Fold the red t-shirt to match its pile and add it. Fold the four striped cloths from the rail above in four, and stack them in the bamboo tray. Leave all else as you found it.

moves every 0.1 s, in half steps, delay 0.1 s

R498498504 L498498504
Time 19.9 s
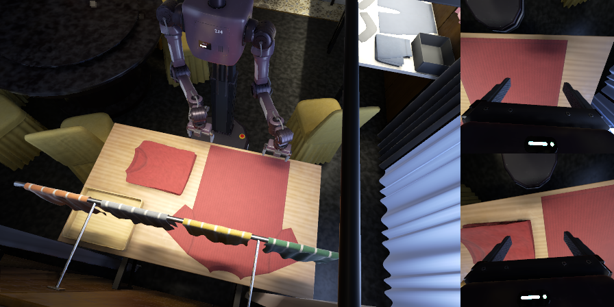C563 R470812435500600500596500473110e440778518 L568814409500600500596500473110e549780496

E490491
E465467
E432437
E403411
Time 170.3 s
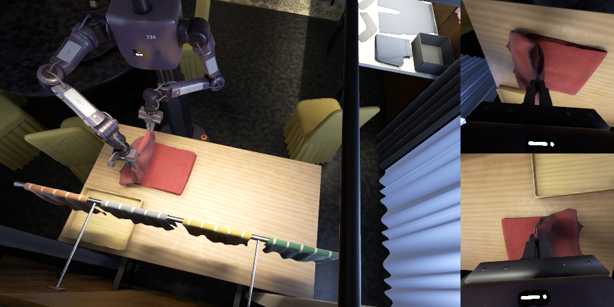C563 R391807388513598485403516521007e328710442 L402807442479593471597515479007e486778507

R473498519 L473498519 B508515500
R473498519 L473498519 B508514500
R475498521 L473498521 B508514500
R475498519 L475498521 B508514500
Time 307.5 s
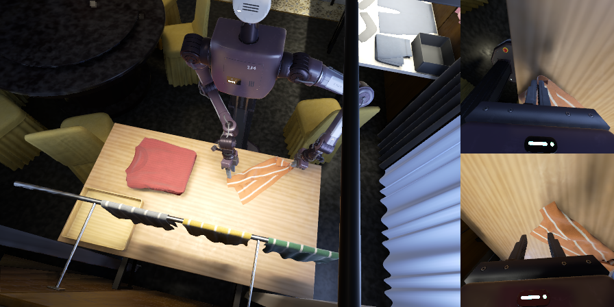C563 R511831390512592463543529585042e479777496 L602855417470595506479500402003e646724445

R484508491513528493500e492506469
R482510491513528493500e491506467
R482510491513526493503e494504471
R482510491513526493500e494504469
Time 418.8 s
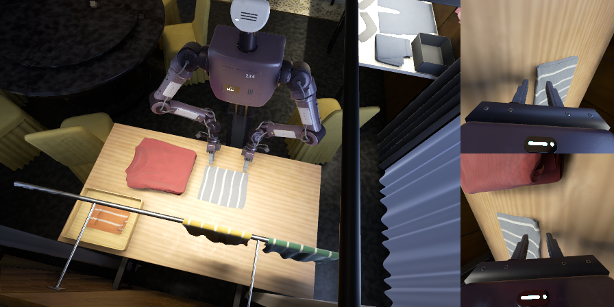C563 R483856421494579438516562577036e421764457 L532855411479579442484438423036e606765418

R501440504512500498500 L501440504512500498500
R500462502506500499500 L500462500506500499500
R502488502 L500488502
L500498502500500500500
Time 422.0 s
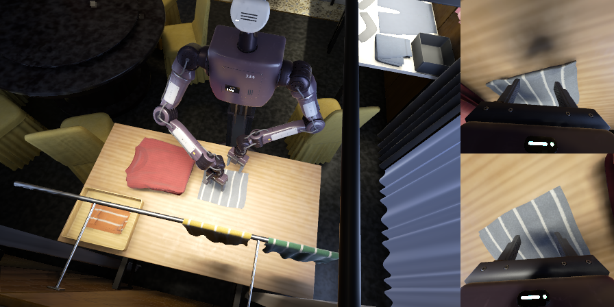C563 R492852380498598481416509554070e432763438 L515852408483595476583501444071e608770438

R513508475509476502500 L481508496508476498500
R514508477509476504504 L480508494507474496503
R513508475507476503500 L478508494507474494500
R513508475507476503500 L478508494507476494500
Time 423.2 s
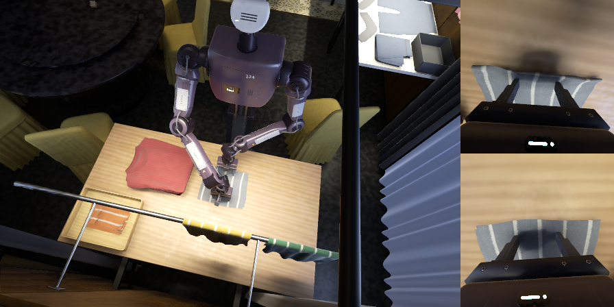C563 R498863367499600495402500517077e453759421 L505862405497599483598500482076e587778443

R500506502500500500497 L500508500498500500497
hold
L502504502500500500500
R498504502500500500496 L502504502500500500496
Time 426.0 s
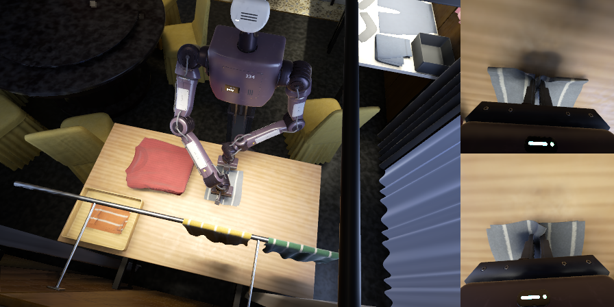C563 R499864369500600494402501518011e452760422 L506863407497598482598500483007e588778444

R498506509
R498506511 L502508510
hold
hold
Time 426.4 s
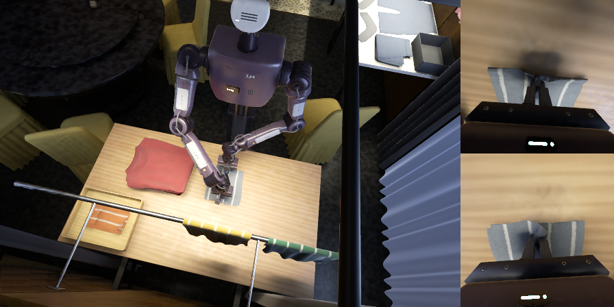C563 R499864370500600494402501518009e451760422 L506863407497598483598500482006e588778444

L503506505500500500490
hold
hold
hold
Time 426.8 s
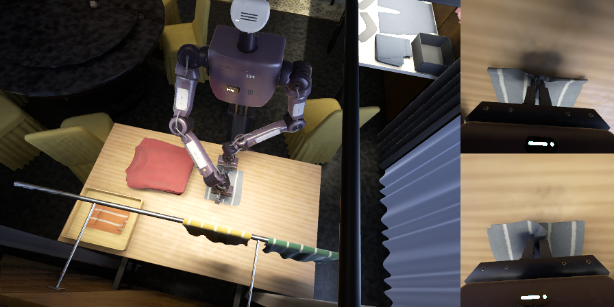C563 R499864370500600494402501518009e451760423 L506863407496598482598501483006e588778444

hold
hold
hold
R497494507 L503498505
R497484507 L503488505
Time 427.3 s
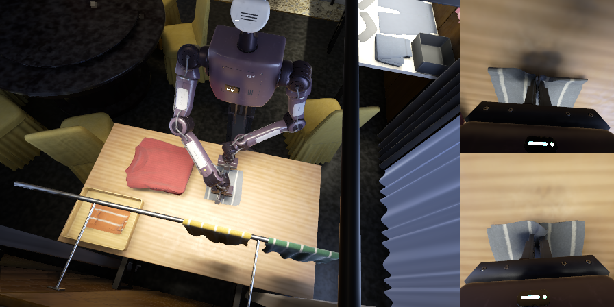C563 R499864370500600494402501518009e451760423 L506863407496598482598501483005e588778444

R498476502 L503482505
R500472500 L503478505
R500468502500500498500 L501470504498502498500
R499464504497502496500 L500466502
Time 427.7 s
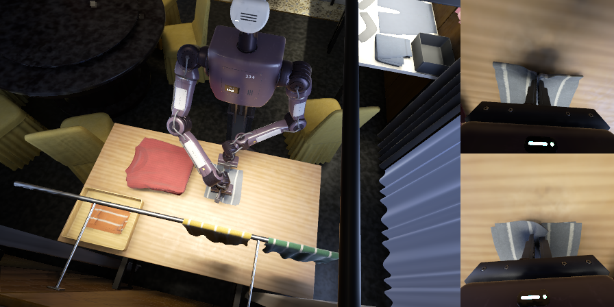C563 R499859370500600494402501518009e449760423 L506859408496598483598500482003e590778444

R498462502497502495500 L500462502496502501500
R498466502497502495500 L502466502496502501500
R500480502 L500480502
R500494502500500498500 L500494502498500500500
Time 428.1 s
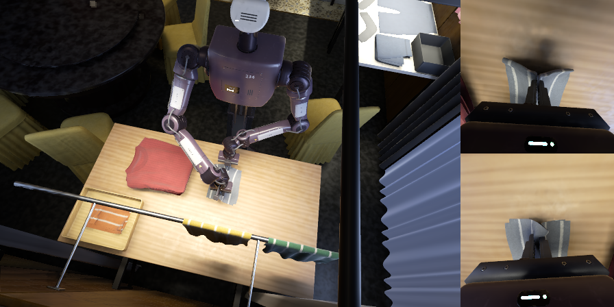C563 R499851370503600492402505519009e443759424 L506852408496598480598500481003e593777442

L500498502
hold
hold
R494474501496510493500 L505476497496510501500
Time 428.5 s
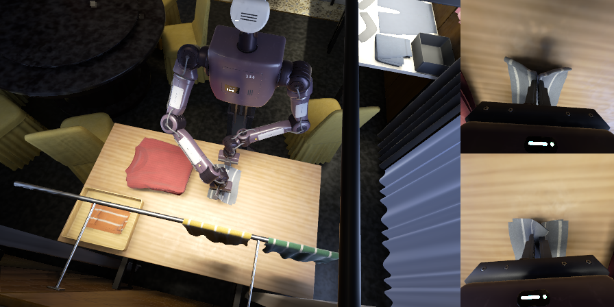C563 R499851370504600492402506520009e442759425 L506851408496598479598500481003e594777441

R485450499491520486500 L511452492490520502500
R481444498490522482500 L512444489488522502500
R484446499490522482500 L512446489490522502500
R484458499490526484500 L514458487492526500500
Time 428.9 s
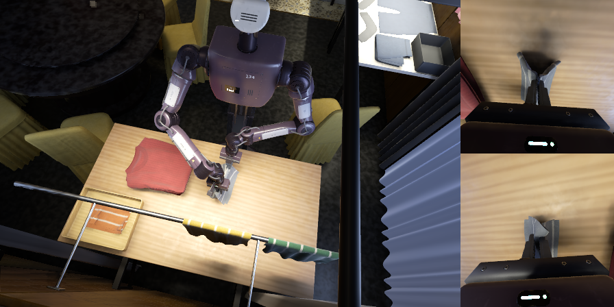C563 R496842370512598486406516530007e433759430 L508842406492596474595500469003e600774436

R482472500493528485500 L515472483493530497500
R482478502493530487500 L516478480493530495500
R482478502493530487500 L517478482493530495500
R480478502493528485490 L514478481493530495500e517492503
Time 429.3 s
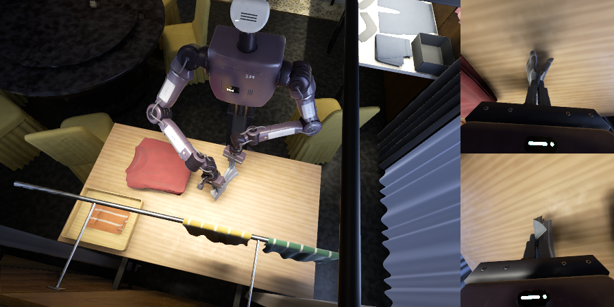C563 R492835369519595476417529548005e424758438 L511835402487595471586496449003e606771435

R480476502493528485500 L514478481493530493500e513494505
R482478500494530489500 L513478475492530491500e508496500
R483480497492530491500 L510480469490530490500e502496491
R485482495492530489500 L511482463487530488500e501496487
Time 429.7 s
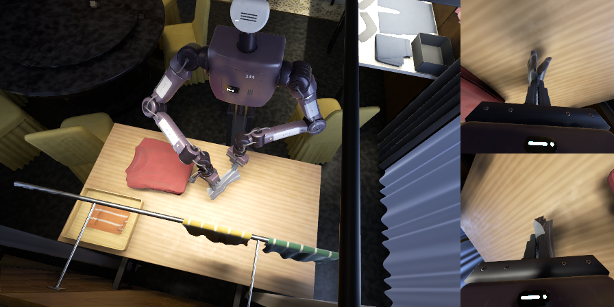C563 R488830370522592467433539564004e418758446 L514830397485594469572489431003e610769435

R483482495492530489500 L509482463487530488500e501496487
R483480497492530489500 L507480466487532488500e501496485
R483480497492530491500 L507480466487530488500e500494482
R487482497491528494500 L507480464488526490500e503490473
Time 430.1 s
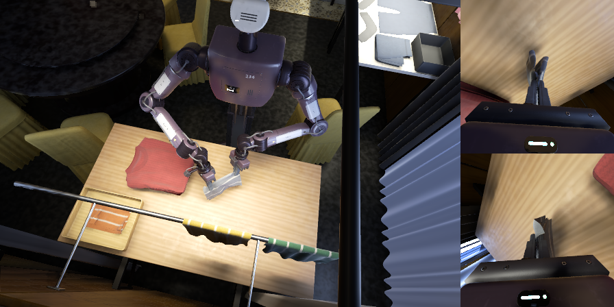C563 R484826368520588456453548574004e414758453 L516826388485592464551476418003e611768432

R491480494491526496500 L503480465486524491500e504486462
R493480493491524496500 L501480463484522491500
R490480492489522496500 L501480463484520491500
R491480494489522496500 L501480463484522491500
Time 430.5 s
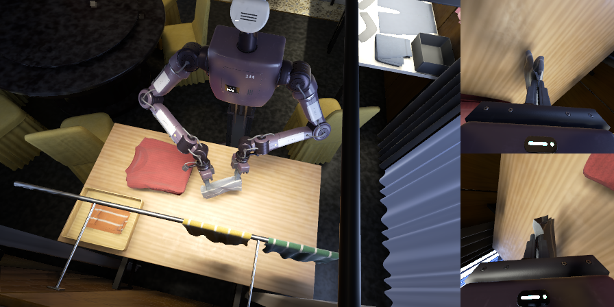C563 R481822367514584447471554579004e413757457 L517821380484589457533463413003e612764424

R491480494491524496500 L499480465484522491500
R491478494491524496500 L501480465484522491500
R491478494489524496500 L499478464484522491500
R492470489487524499500 L497470456480522494500
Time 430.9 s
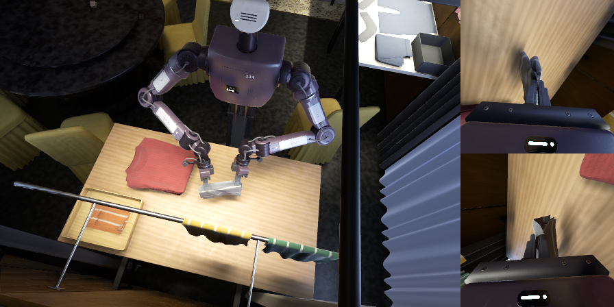C563 R479817365507579440487561578004e412757459 L516817371482584449515451414003e614758414

R492462483486526501500 L494462450476522495500
R494458481486526501500 L493458446474522495500
R494458483485526499500 L493458446475524497500
R494458483485526499500 L493458446477524497500
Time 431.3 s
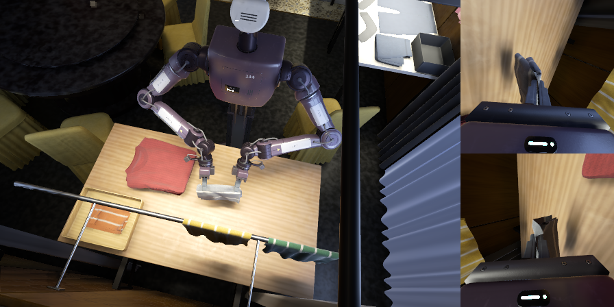C563 R477810361495573432502568573004e412756456 L515810360477575438499436423003e615748404

R495460485485526499500 L492460453477522497500
R496474493492516500500 L495476475485514499500
L498490492
hold
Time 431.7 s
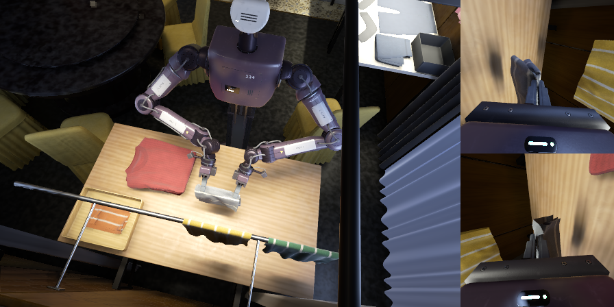C563 R476802358483567428514574566004e412752446 L513802350468566432486426434003e617741398

L501498504
hold
hold
hold
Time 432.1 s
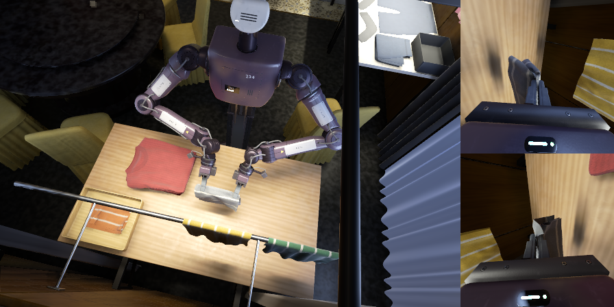C563 R476802358483567428514574565004e412752446 L513802350468566432486426435003e617740399

B500496500
B501490500
B501484500
B502477500
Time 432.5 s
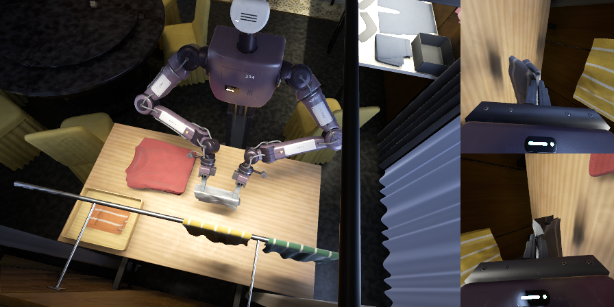C563 R475802358483567428513574566004e410752447 L512802350467566432487426435003e615740399

B502471499
B502466499
B503461500
B504456500
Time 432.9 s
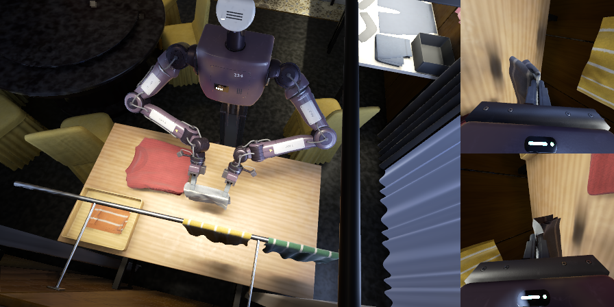C563 R461802360483567428514574565004e397752449 L499802352468566432486426435003e603741400

B503451499
B503447499
B504444500
B505441499
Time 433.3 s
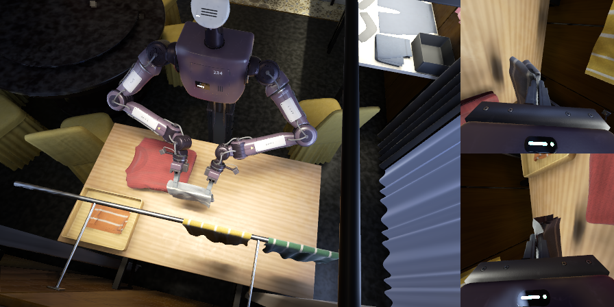C563 R440802362483567428514574565004e376752452 L478802354467566432486426435003e581740403

B504439499
B504437499
B505436499
B505435499
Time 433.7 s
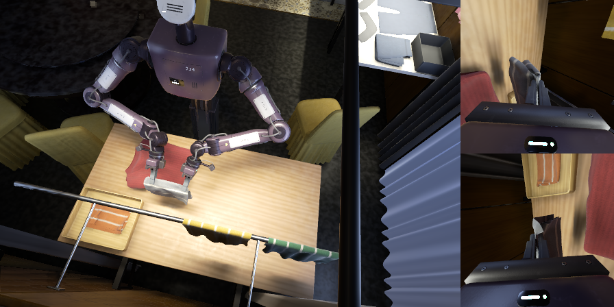C563 R413802366483567428514574565004e349752456 L450802358467566432486426435003e554740407

B504436500
B504437500
R501498504 B505439499
B505441499
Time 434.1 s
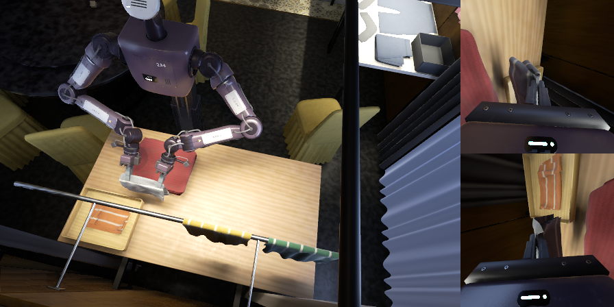C563 R383802371483567428514574565004e320752460 L421802362467566432486426435003e525740411

B504444499
B503447500
B503452500
B503456499
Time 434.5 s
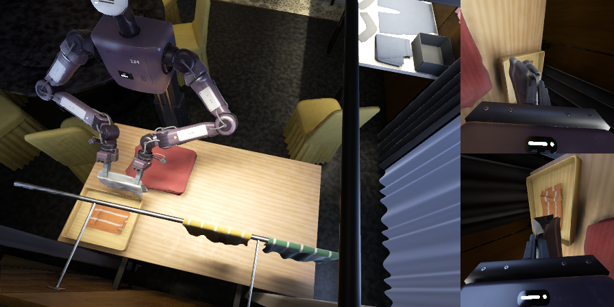C563 R358802374483567428514574565004e295752464 L395802366467566432486426435003e500740414

B503461499
B503466500
B502471500
B501477499
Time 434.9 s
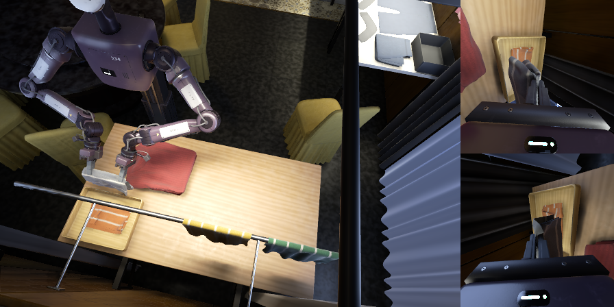C563 R340802377483567428515574565004e277752466 L377802369467566432485426435003e482740416

B501484500
B501490500
hold
hold
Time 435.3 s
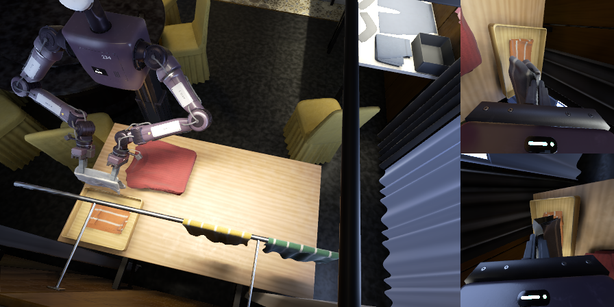C563 R332802378483567428515574565004e269752467 L369802370467566432485426435003e474740417

hold
hold
hold
hold
